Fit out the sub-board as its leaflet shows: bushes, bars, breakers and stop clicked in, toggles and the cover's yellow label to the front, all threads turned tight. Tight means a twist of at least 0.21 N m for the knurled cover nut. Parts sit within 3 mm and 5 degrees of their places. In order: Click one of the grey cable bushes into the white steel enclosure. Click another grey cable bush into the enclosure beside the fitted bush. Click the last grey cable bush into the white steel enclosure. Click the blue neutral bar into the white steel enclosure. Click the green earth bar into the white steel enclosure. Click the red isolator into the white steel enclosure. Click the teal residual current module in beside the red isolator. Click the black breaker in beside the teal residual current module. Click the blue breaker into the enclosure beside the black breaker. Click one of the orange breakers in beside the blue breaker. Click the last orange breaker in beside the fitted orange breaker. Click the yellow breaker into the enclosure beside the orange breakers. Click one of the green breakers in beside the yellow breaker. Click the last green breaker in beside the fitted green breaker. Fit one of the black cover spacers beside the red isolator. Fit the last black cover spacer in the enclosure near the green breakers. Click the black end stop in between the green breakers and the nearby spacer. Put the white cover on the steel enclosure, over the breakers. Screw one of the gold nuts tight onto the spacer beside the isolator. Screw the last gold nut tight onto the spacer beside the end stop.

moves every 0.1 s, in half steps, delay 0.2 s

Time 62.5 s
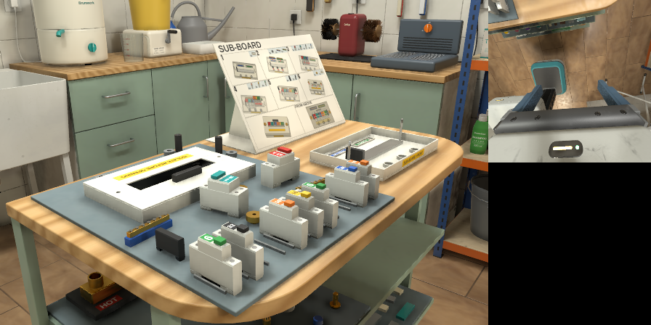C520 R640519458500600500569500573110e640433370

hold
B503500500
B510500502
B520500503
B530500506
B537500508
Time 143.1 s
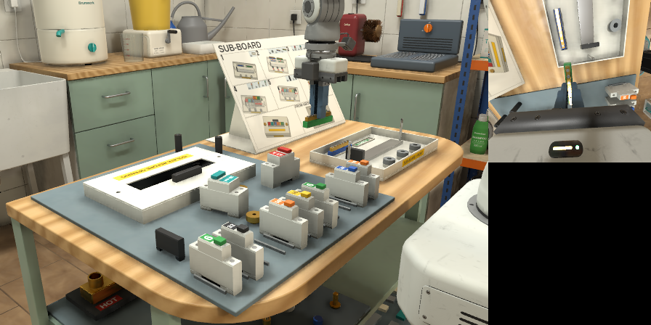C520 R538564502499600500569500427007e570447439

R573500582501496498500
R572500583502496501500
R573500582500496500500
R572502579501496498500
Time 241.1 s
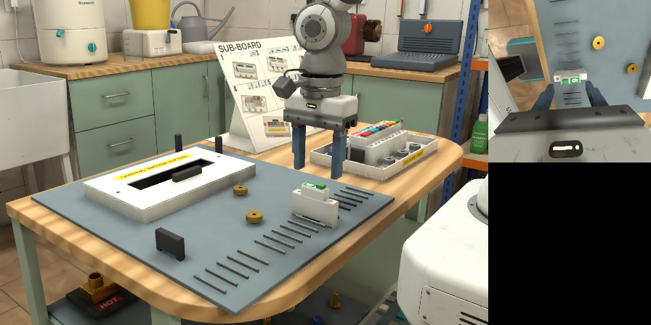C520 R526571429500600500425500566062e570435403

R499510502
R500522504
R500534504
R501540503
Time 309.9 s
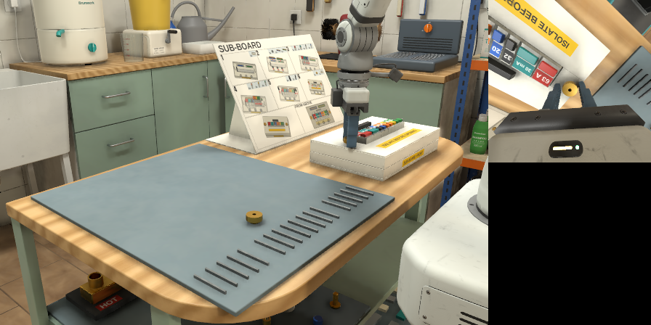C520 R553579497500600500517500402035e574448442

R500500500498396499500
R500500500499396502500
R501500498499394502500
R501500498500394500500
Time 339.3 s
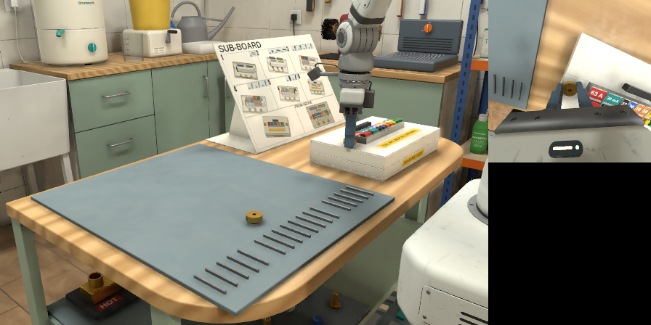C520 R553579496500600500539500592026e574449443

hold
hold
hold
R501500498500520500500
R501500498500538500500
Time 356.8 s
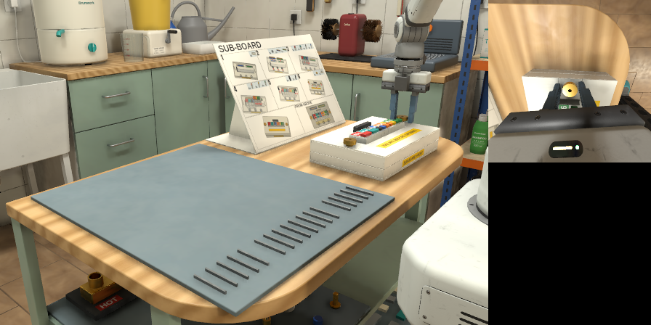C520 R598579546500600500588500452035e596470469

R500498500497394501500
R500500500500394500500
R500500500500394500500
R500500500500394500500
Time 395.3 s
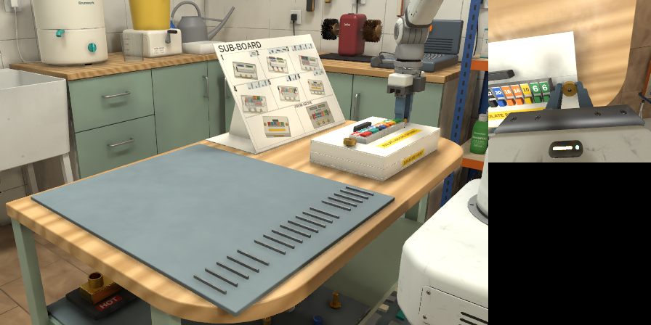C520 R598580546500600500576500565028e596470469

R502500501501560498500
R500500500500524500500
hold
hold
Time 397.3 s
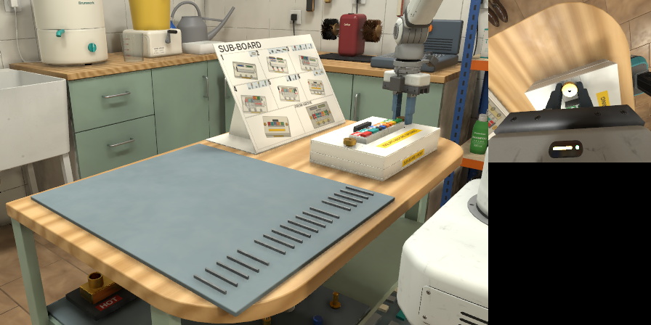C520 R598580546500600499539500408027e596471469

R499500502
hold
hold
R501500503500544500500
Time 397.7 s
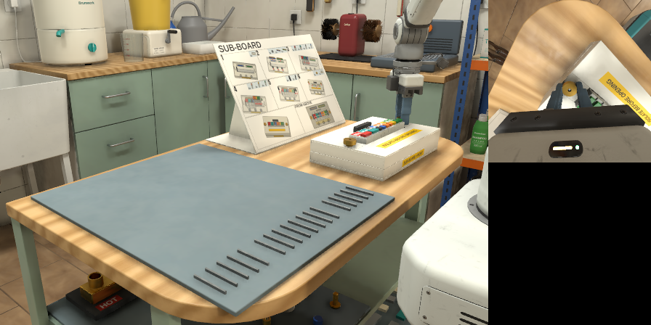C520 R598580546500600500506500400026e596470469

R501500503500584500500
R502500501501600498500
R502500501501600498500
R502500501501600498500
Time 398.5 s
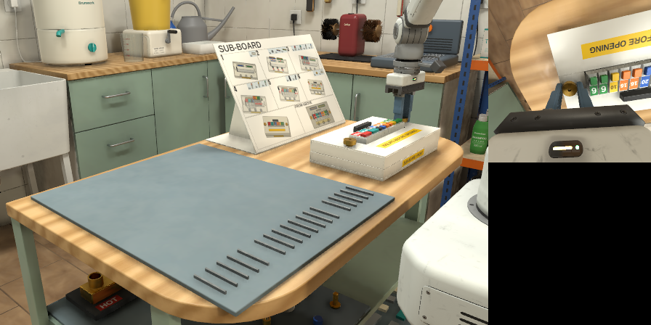C520 R598580546500600500420500440028e596470469

hold
R502500501500524500500
R502500501500544500500
R502500501501552498500
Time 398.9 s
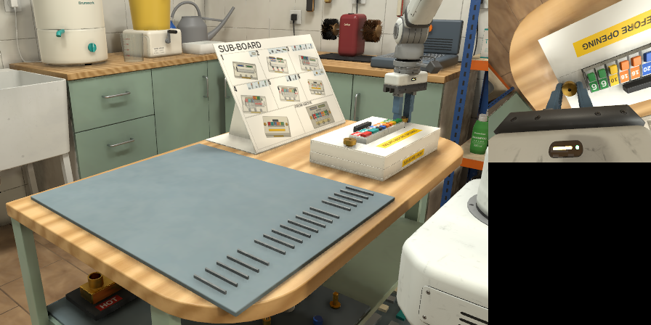C520 R598580546500600500414500449027e596470469

R500500500501548498500
R500500500500530500500
R500500500500512500500
hold
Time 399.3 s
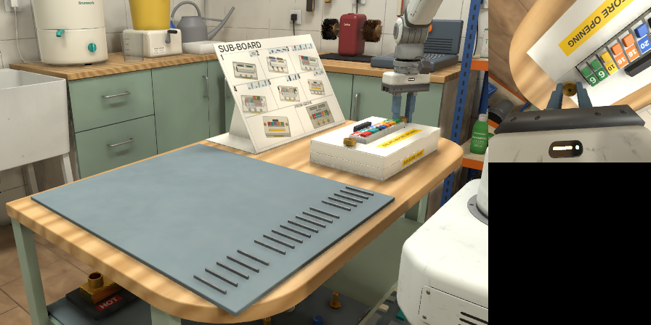C520 R598580546500600500402500480025e596470469

hold
R500500500500504500512
hold
hold
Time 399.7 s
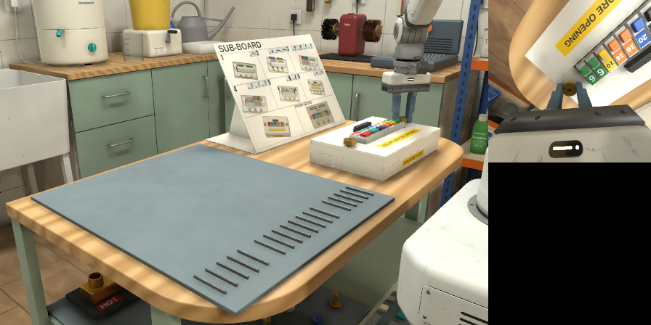C520 R598580546500600499401500484029e596471469

hold
R500494500
R500482500
R501464498
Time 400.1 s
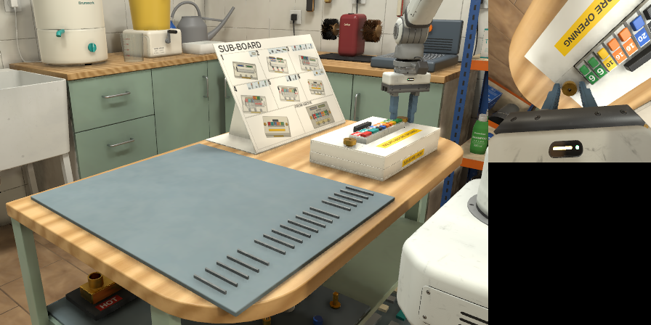C520 R598579546500600499401500485037e596470469

R501442498
R501428489
R499426470
R498434450
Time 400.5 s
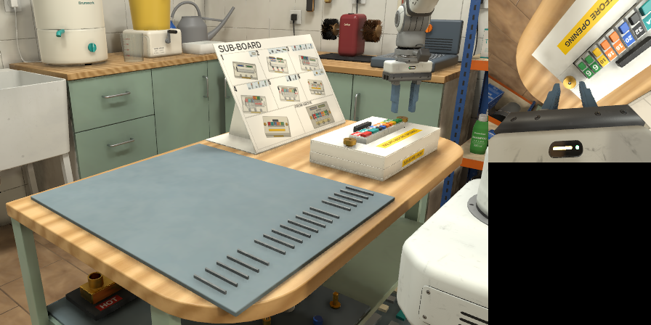C520 R598568545500600500401500485037e596465465

R498446432
R497458422
R497466420
R497474434
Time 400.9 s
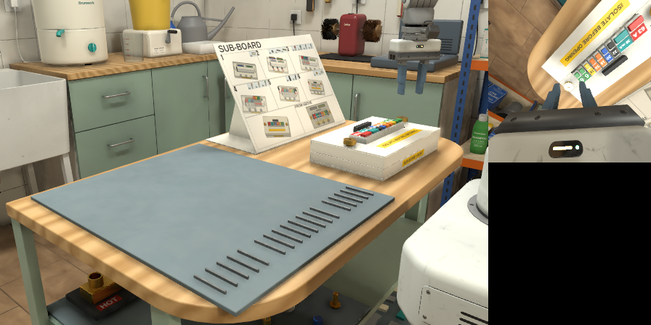C520 R598557534500600500401500485037e596456455

R497482456
R498490477
hold
hold
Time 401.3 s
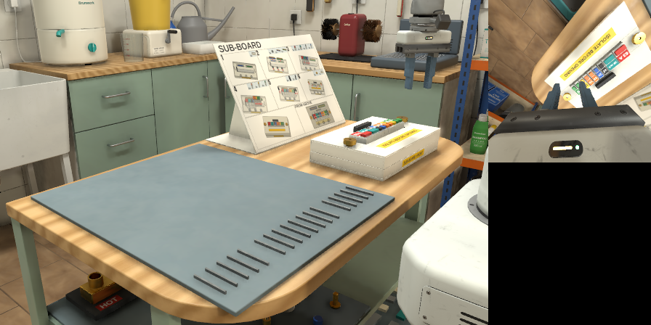C520 R597552521500600500401500485037e595446443

hold
hold
hold
hold
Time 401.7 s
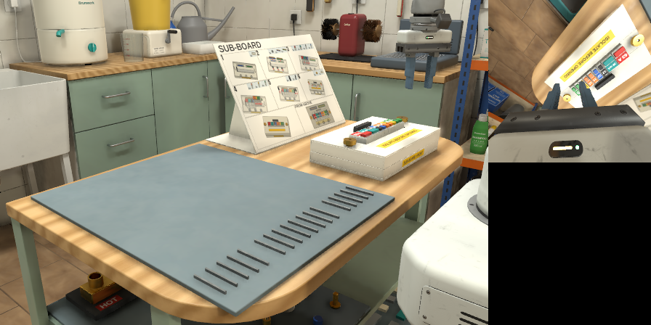C520 R597552521500600499401500485037e595446443

hold
hold
hold
hold
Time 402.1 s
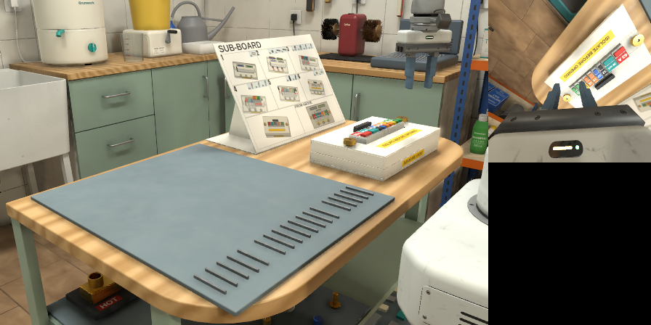C520 R597552521500600499401500485037e595446443

hold
hold
hold
hold
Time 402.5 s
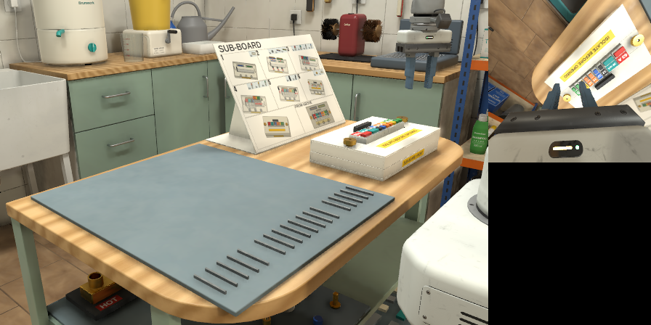C520 R597552521500600499401500485037e595446443

done
